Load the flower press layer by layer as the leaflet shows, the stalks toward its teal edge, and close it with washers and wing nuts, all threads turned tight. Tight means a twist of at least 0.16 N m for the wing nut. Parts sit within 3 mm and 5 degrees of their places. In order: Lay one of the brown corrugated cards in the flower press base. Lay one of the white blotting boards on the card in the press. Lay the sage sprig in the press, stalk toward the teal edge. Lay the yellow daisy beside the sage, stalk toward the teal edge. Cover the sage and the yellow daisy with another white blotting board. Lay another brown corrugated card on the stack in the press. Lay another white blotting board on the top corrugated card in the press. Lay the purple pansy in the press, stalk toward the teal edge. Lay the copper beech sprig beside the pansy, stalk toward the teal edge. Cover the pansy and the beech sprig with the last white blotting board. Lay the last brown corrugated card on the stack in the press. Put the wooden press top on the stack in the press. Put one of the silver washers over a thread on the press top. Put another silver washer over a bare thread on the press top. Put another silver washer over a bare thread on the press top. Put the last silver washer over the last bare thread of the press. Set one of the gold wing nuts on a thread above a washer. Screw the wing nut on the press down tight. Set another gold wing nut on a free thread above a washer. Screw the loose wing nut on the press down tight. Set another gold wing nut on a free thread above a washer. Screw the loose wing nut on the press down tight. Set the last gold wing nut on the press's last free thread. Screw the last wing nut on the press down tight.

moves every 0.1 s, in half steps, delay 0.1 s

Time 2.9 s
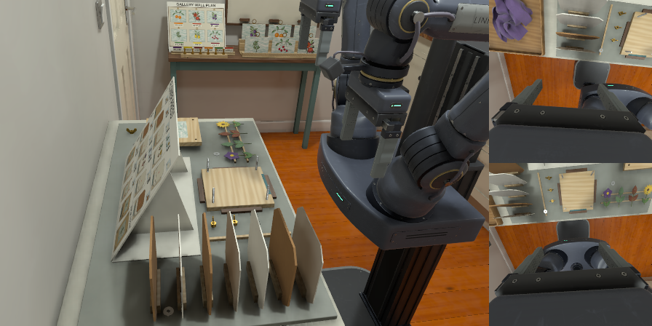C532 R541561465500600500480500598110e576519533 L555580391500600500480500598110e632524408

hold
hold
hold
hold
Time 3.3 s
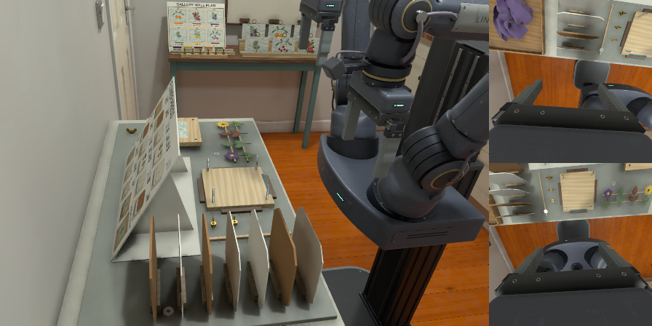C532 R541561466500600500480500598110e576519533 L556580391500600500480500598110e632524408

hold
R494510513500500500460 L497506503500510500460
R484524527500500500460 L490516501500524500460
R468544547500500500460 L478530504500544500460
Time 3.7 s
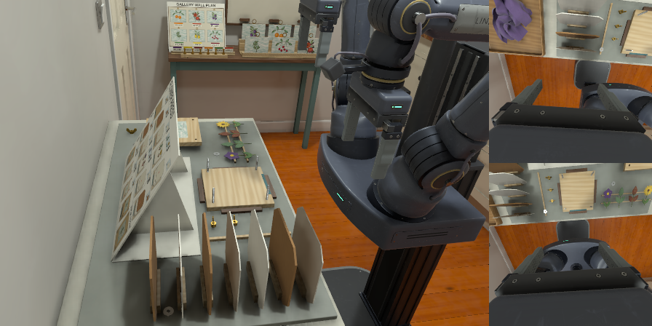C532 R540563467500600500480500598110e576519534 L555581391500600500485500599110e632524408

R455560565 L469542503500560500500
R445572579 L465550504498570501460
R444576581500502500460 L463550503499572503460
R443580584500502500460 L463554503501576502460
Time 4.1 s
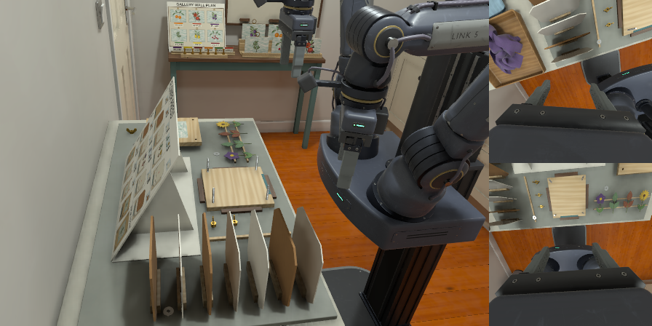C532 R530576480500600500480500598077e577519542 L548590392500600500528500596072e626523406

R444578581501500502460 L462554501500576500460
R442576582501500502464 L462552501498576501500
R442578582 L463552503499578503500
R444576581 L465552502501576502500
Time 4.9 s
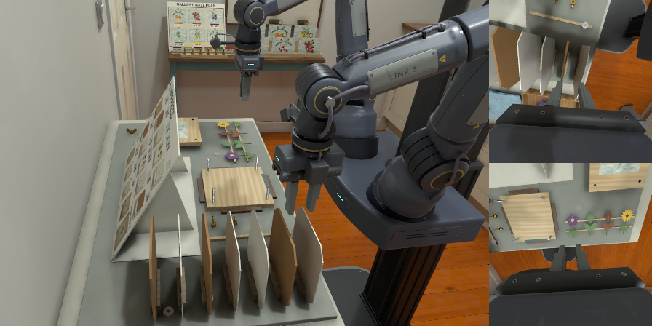C532 R505610514501600500481500598020e571521547 L533612392500600500597500525030e605524402

R445574579
R455562565
R469542545
R485520522
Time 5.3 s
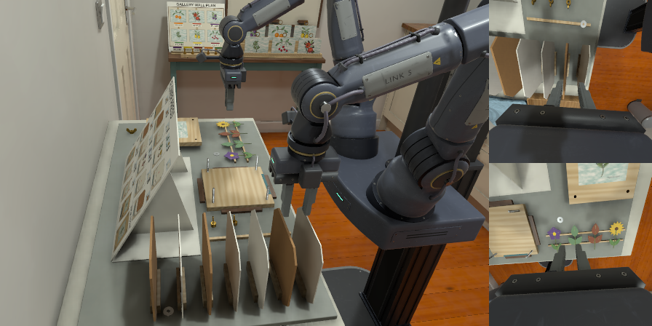C532 R495624529500600500481500598020e561524544 L532613392500600500598500518030e604524402

R494506508
hold
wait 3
R504496499 L504498501
hold
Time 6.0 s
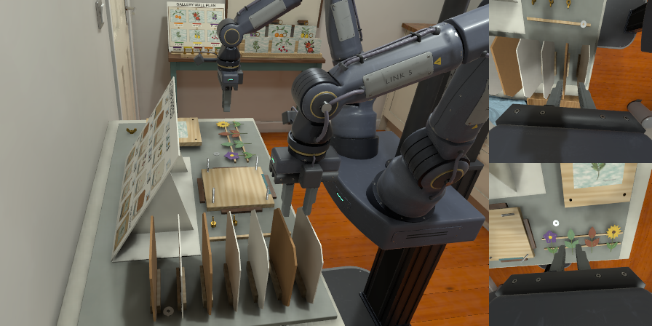C532 R494626531500600500482500598020e558525544 L532613392500600500598500518030e604524402

R503498501
hold
hold
L498506501
L494514500
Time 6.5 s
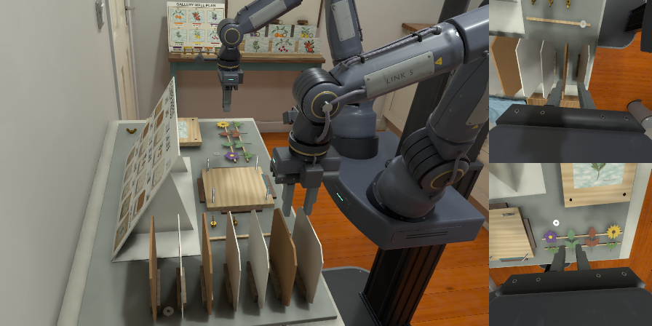C532 R494626531500600500482500598020e559525544 L532613392500600500598500518030e604524402

L489524498
L484532497
L489536498
L493536498
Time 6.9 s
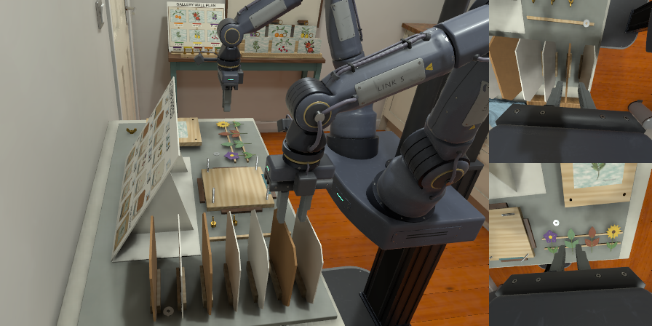C532 R494626531500600500482500598020e559525544 L530618391500600500598500518030e600525401

L499526498
L502516499
L503508501
hold
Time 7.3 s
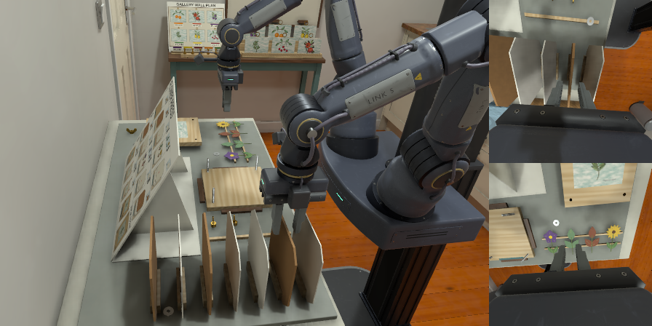C532 R494626531500600500482500598020e559525544 L529624391500600500598500518030e596526400

hold
L503498501500500500470
hold
hold
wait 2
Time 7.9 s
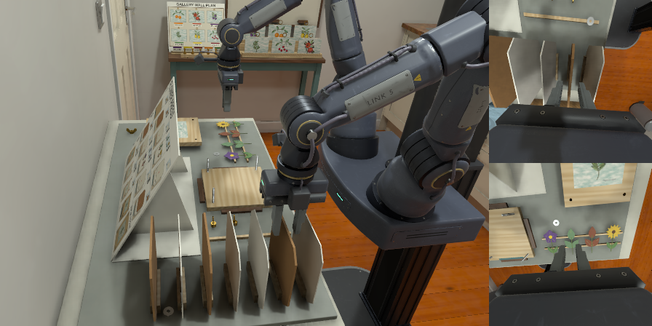C532 R494626531500600500482500598020e559525544 L529624391500600500598500518028e596526400

hold
hold
hold
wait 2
L502478499
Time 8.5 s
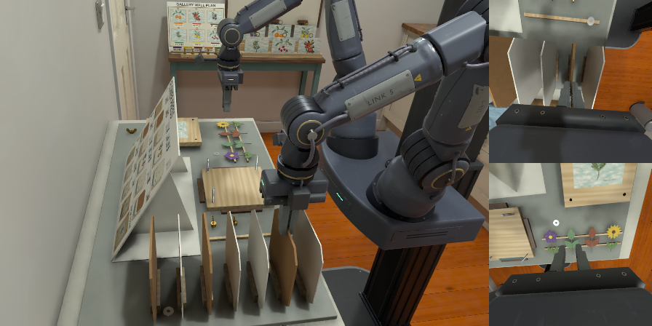C532 R494626531500600500482500598020e559525544 L529624391500600500598500518003e596526400

L503458501
L501440515498500501500
L498436535499500503500
L492448567499500504500
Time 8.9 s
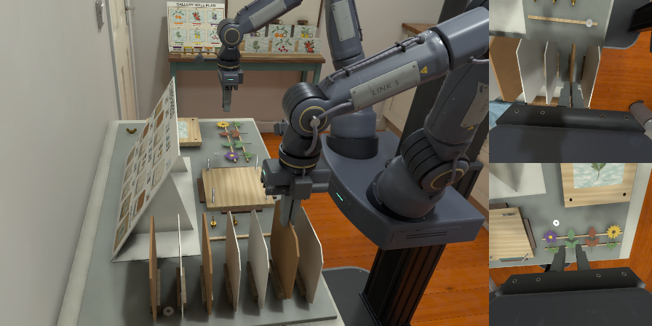C532 R494626531500600500482500598020e559525544 L529617392499600500598501518003e599525401

L488468591499500509500
L485480607497500510500
L486484609498500511500
L487486613499500515500
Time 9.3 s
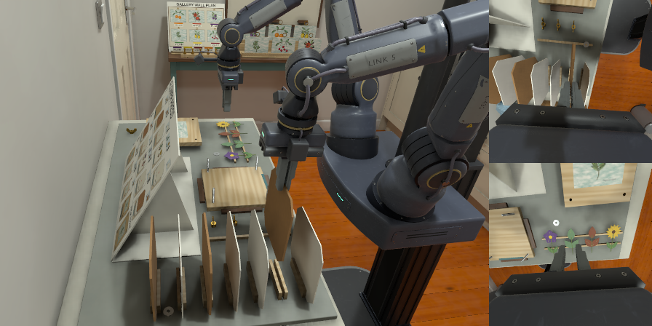C532 R494626531500600500482500598020e559525544 L526609409494600498598506518003e603523404

L487490613499500520500
L487498613496500525500
L488508610494500532500
L490514608493500541500
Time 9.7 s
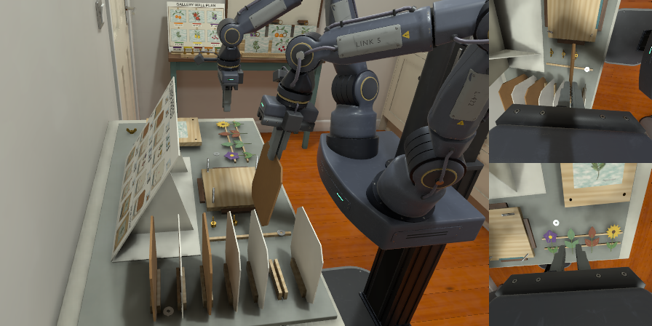C532 R494626531500600500482500598020e559525544 L522608433481598495596520518003e601522406

L491518607491500548500
L492520609492502550500
L493522605492502550500
L493526594493500547500
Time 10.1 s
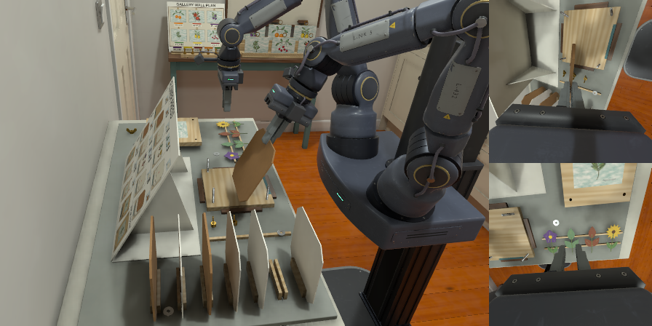C532 R494626531500600500482500598020e559525544 L520611455451587490585550515003e596521413

L495530580494500543500
L497536556496500536500
L498544537496500531500
L500550517499500526500
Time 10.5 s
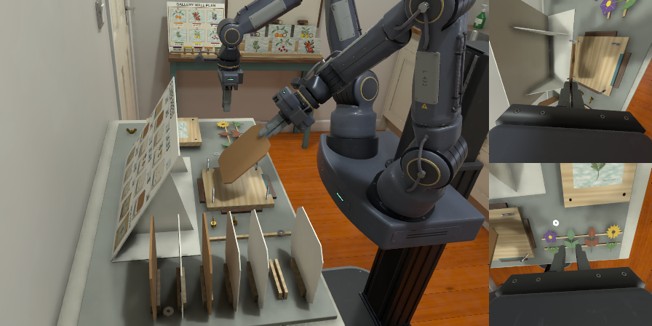C532 R494626531500600500482500598020e559525544 L518618472428567486567574511003e585522432

L499554504497500522500
L499556498498500518500
L499554498498500518500
L502546499497500516500
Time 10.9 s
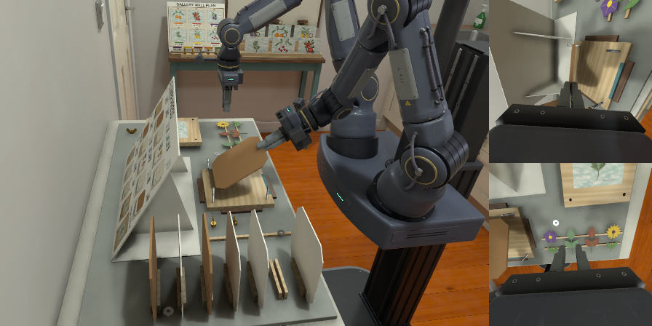C532 R494626531500600500482500598020e559525544 L518629475418555484554584509003e574528449

L502532499498500511500
L503516497
hold
hold
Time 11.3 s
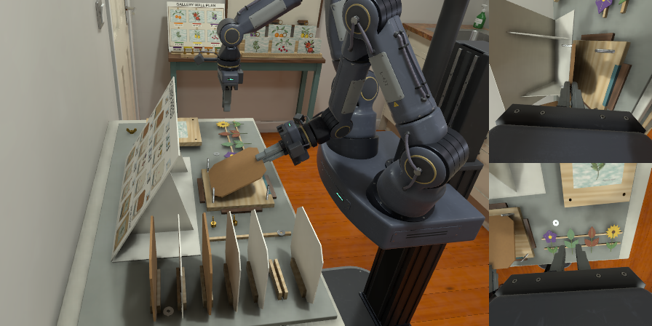C532 R494626531500600500482500598020e559525544 L518637475413547484546588508003e568535460

hold
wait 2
L501500497
L501500496
hold
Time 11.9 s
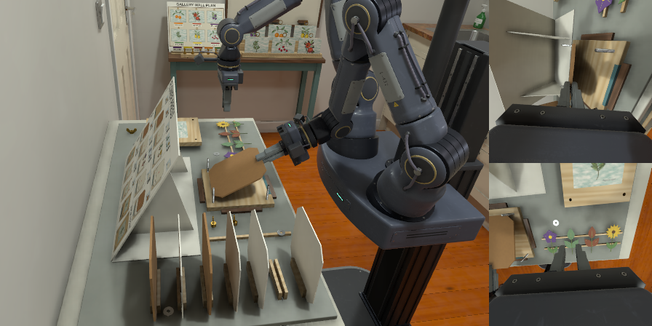C532 R494626531500600500482500598020e559525544 L518637474413547484547588508003e568535460

hold
hold
L502502499
L502506499
L499510498
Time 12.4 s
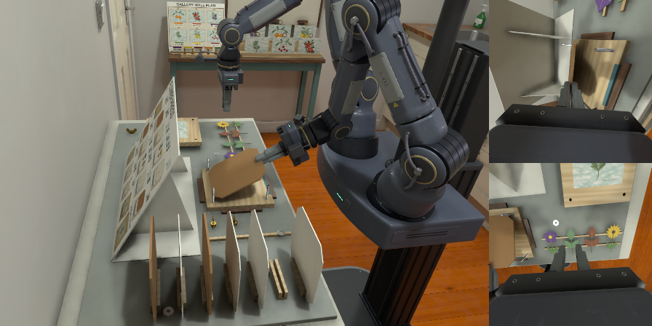C532 R494626531500600500482500598020e559525544 L518637474413547484547588508003e568535460

L499508498501500502511
L499504498
hold
hold
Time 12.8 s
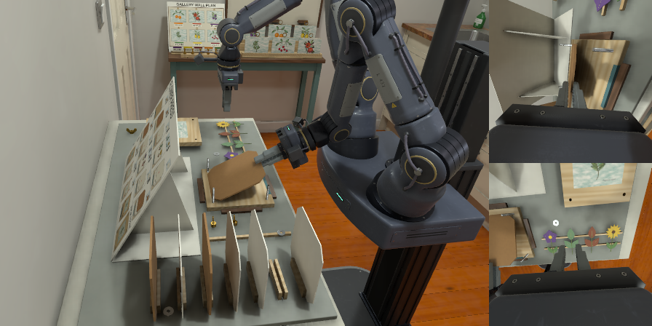C532 R494626531500600500482500598020e559525544 L517639474413547484546588508014e566537462

L504502499
L508510499
L513522500
L513534502
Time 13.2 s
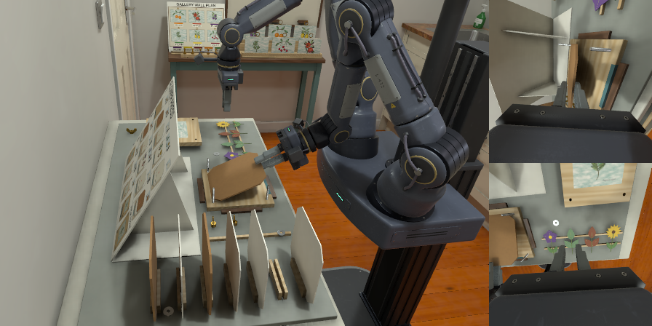C532 R494626531500600500482500598020e559525544 L518641474413547484546588508014e565537462

L513540502
L509538501
L504532499
L501524497
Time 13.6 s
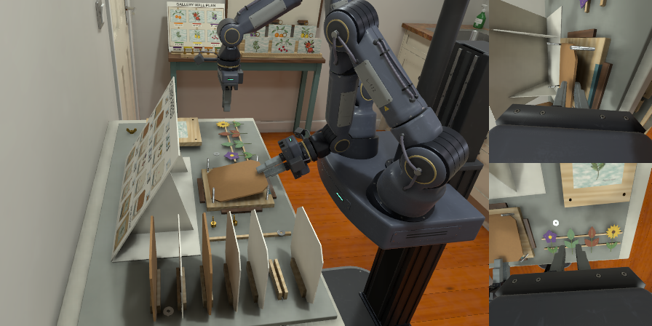C532 R494626531500600500482500598020e559525544 L520649475413547484546588508014e561544469

L501516497
L506508500
L513502502
L522498503
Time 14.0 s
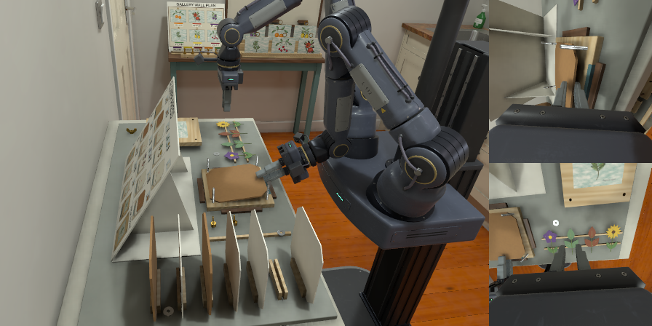C532 R494626531500600500482500598020e559525544 L520652475413547484546588508014e559548472

L526498501
L522498503
L518498502
hold
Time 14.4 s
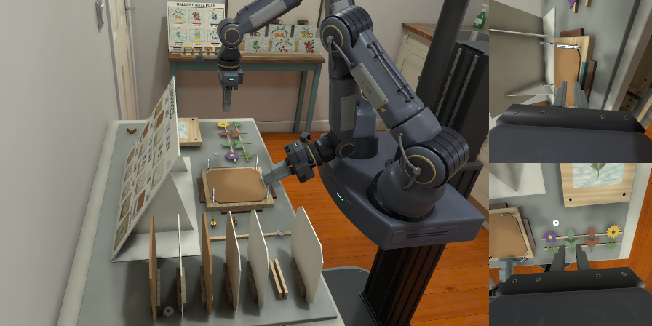C532 R494626531500600500482500598020e559525544 L524652476413547484546588508014e561548474

hold
hold
L504488499
L508474499
L514452497501500497500
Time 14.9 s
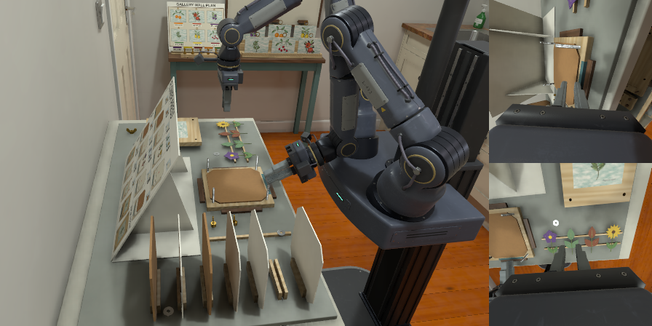C532 R494626531500600500482500598020e559525544 L525651476413547484546588508014e561548474

L516438486501500491516
L513434459504500475500e529414349
L507442432507498459500e531418283
L502454421509498452500e558436286
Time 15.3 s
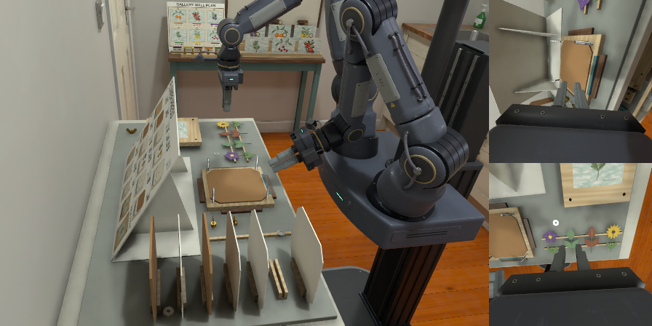C532 R494626531500600500482500598020e559525544 L528639472417554484553584509014e567534457

L502462423509500454500
L504468428508500457500
L505468430508500457500
L503468431509502459500
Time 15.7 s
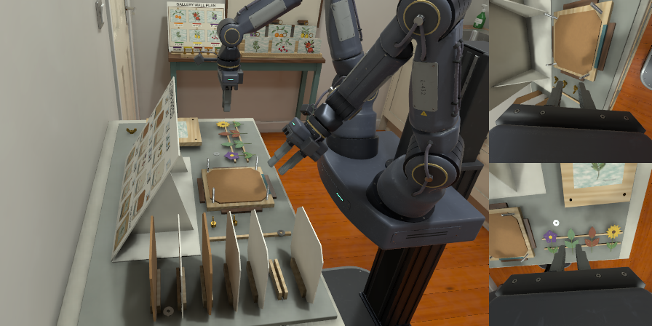C532 R494626531500600500482500598020e559525544 L528631456440579488578561515030e583523420

L504468428507502459500
L510468420506500457500
L521464403507500455500
L529460386508502457500
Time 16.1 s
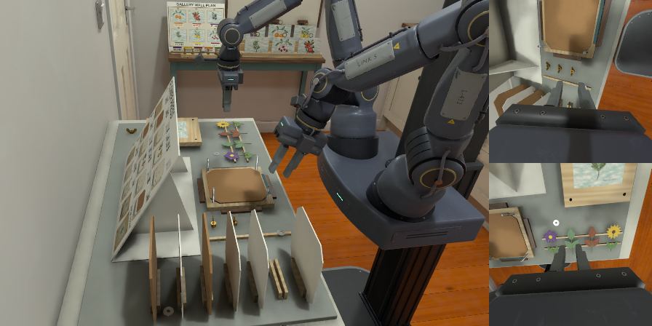C532 R494626531500600500482500598020e559525544 L529625441466594493592535518030e598523406

L539464378506502464500
L546470373505502473500
L551476374503502480500
L551478380501500485500
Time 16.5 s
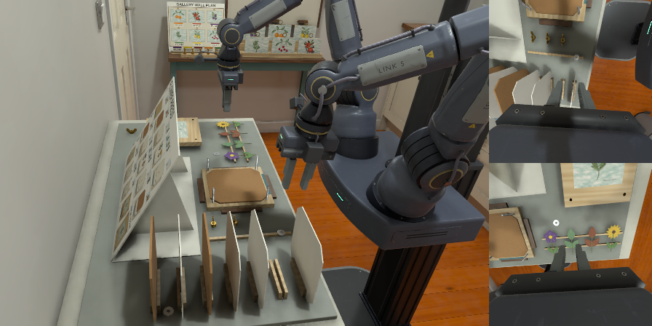C532 R494626531500600500482500598020e559525544 L535618419489599498598511519030e610523403

L544484404500500487500
L530490436
L516496467
L507498489499500498500
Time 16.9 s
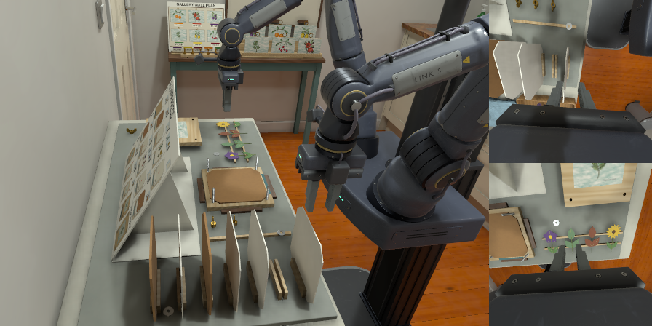C532 R494626531500600500482500598020e559525544 L544613395499600500598501518030e616523404

hold
hold
hold
hold
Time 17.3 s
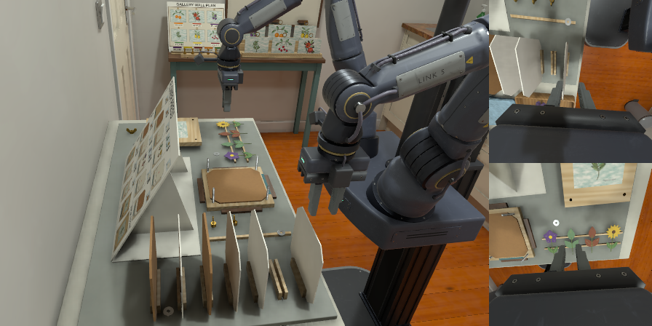C532 R494626531500600500482500598020e559525544 L545613394500600500598500518030e616523404

L501500504
hold
hold
hold
L498506501
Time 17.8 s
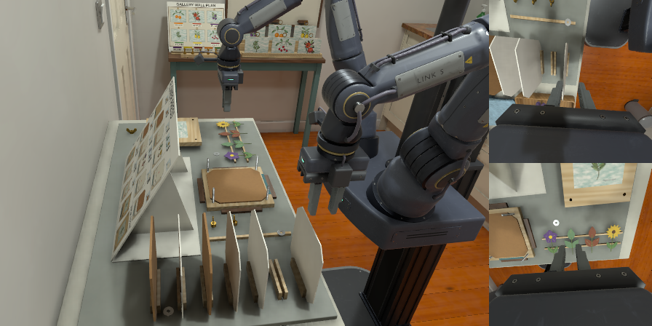C532 R494626531500600500482500598020e559525544 L545613394500600500598500518030e616523404

L494514500
L487526498
L484532497
L487536498
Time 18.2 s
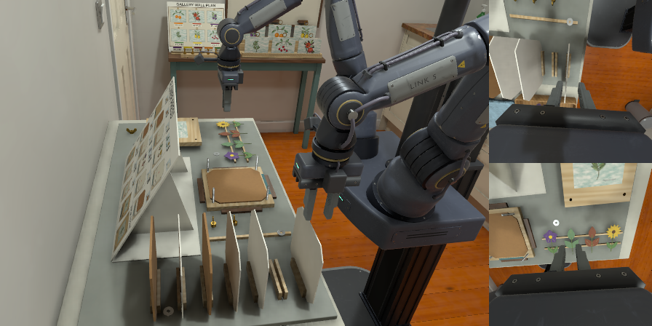C532 R494626531500600500482500598020e559525544 L542618394500600500598500518030e613523403

L494534500
L500526500
L502516499
hold
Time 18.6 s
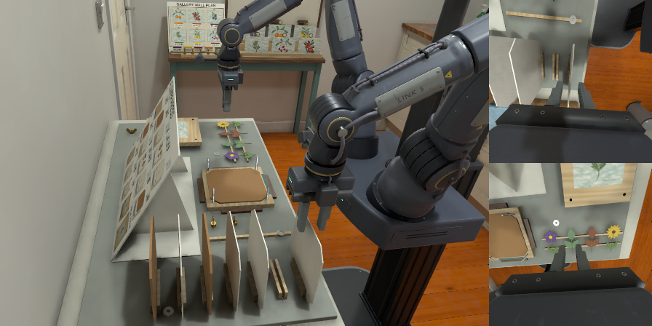C532 R494626531500600500482500598020e559525544 L541624394500600500598500518030e607524401

hold
L503498501
L503498501500500500470
hold
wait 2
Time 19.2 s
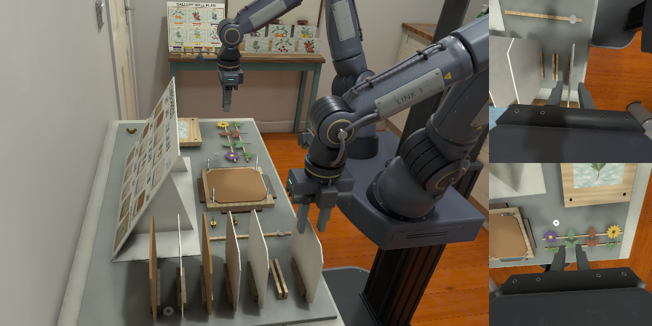C532 R494626531500600500482500598020e559525544 L541625394500600500598500518030e607524401

hold
hold
L503500501
hold
hold
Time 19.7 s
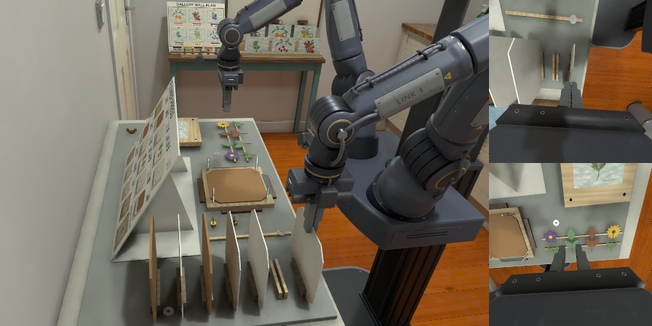C532 R494626531500600500482500598020e559525544 L541625394500600500598500518001e607524401

L503480501
L501460504
L501442515
L498438530499500503500
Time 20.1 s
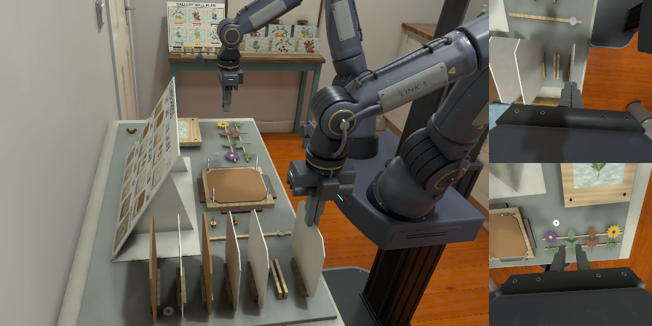C532 R494626531500600500482500598020e559525544 L541619394500600500598500518001e609524402

L492450562498500505500
L487466589499500509500
L486480605499500509500
L486482609498500511500
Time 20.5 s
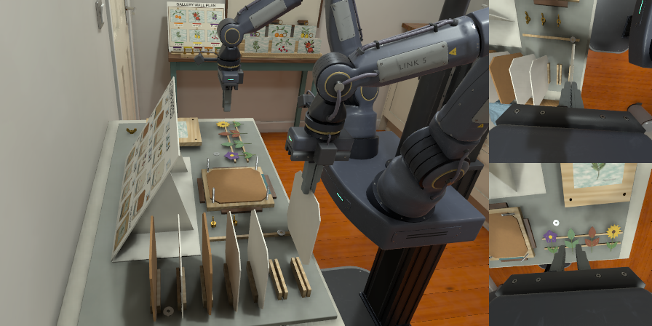C532 R494626531500600500482500598020e559525544 L538610408495600499598505518001e614523404

L485486612498500513500
L482490610498500518500
L477500608496500525500
L472506606495500534500
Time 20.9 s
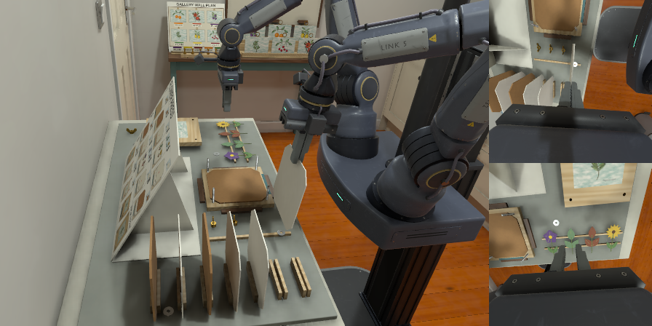C532 R494626531500600500482500598020e559525544 L534608431484599496597516518001e612523404

L467514605493500541500
L464518602493500545500
L462520601491502548500
L463522598492502550500e407502554
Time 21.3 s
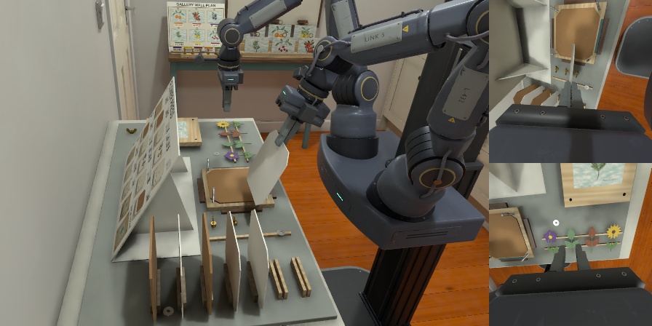C532 R494626531500600500482500598020e559525544 L527611453456589490588545516001e602522407

L466524591493500547500
L472530578494500543500
L480536556494500538500
L486542537495502534500
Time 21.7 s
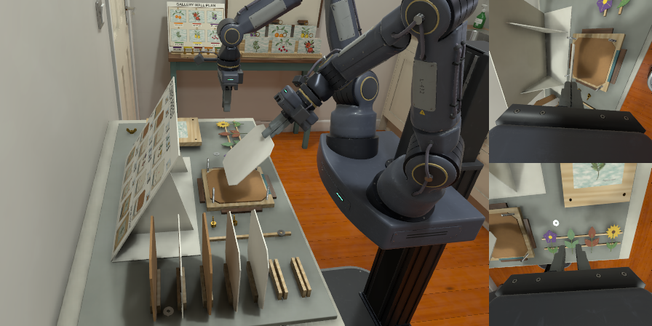C532 R494626531500600500482500598020e559525544 L520617471430570486569571512001e582523421

L491548516497502527500
L497552503497500522500
L499556498497500520500
L502554499498500518500
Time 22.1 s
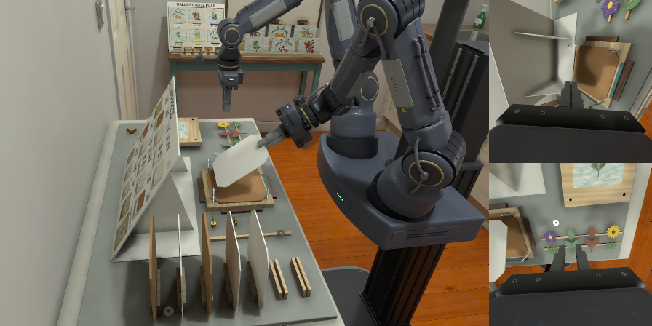C532 R494626531500600500482500598020e559525544 L518628475418556485555583510001e569529438

L501542497499500515500
L501530497498500511500
L501516497
hold
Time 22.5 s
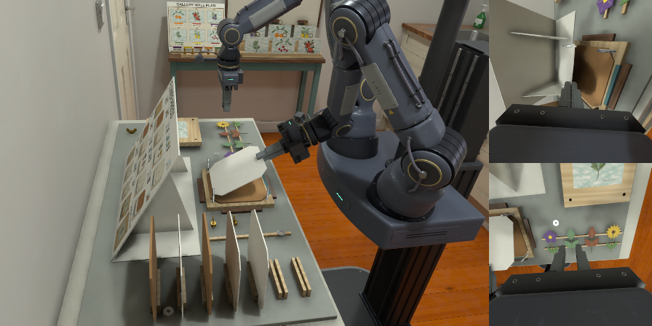C532 R494626531500600500482500598020e559525544 L518636475413547484547588508001e560537451

hold
L504498499
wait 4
L501498497
L502498495
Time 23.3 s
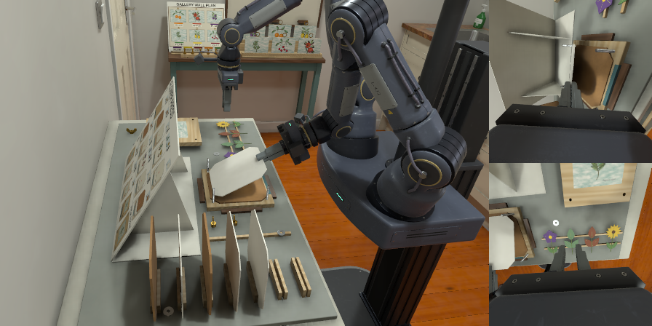C532 R494626531500600500482500598020e559525544 L518636475413547484547588508001e559538452

hold
hold
hold
L500502500
L497506499
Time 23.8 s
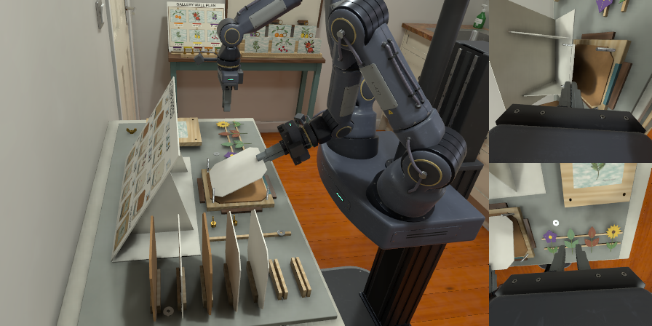C532 R494626531500600500482500598020e559525544 L518636474413547484547588508001e560538452

L497510499
L499508498501500502513
L501504497
hold
